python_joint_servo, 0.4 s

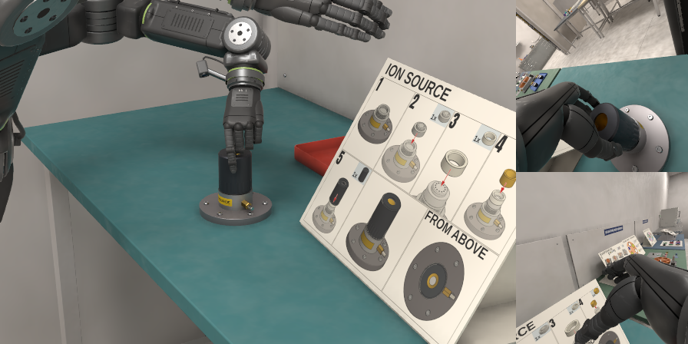R joints -6 131 31 127 62 -71 148, 514 -286 387, 80 16 -58, 36 -90 24, 81, tips 13 -10 103, 18 89 104, 3 90 105, -11 90 102, -24 88 86. L joints 96 32 -100 83 132 -71 -74, 501 63 94, 0 0 -100, 45 89 0, 36, tips 12 -6 105, 13 -73 105, 5 -38 53, -8 -36 47, -18 -35 43. Torso joints 663. Base. Camera 47 -1139 575, 35 86 -37, 92 -38 0
right.servo_j([-0.101, 2.294, 0.543, 2.212, 1.090, -1.237, 2.590])
right.gripper.move(0.081)
right.move_thumb(0.013, -0.010, 0.103)
right.move_index(0.018, 0.089, 0.104)
right.move_middle(0.003, 0.090, 0.105)
right.move_ring(-0.011, 0.090, 0.102)
right.move_little(-0.024, 0.088, 0.086)
left.servo_j([1.683, 0.561, -1.745, 1.452, 2.298, -1.238, -1.298])
left.gripper.move(0.036)
left.move_thumb(0.012, -0.006, 0.105)
left.move_index(0.013, -0.073, 0.105)
left.move_middle(0.005, -0.038, 0.053)
left.move_ring(-0.008, -0.036, 0.047)
left.move_little(-0.018, -0.035, 0.043)
torso.move(0.663)
base.move(0.000, 0.000, 0.000)

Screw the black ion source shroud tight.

right.servo_j([-0.101, 2.294, 0.542, 2.212, 1.090, -1.237, 2.589])
left.servo_j([1.955, 0.691, -2.066, 1.862, 1.882, -0.623, -0.158])
left.gripper.move(0.042)
left.move_thumb(0.013, -0.004, 0.105)
left.move_index(0.013, -0.076, 0.105)
left.move_middle(0.005, -0.037, 0.055)
left.move_ring(-0.008, -0.035, 0.047)
left.move_little(-0.018, -0.035, 0.045)
